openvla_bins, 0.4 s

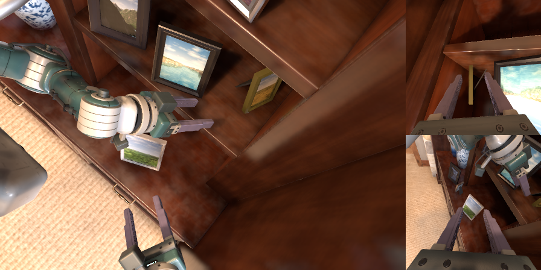R -107 135 573, -30 -53 79, 91 -40 8, 45. L -8 -46 658, 66 -7 75, -54 -74 41, 50. Camera 1048, 17 -29 -94

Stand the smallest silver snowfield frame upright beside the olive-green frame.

128 128 128 128 128 128 143 70 133 172 128 114 118 158
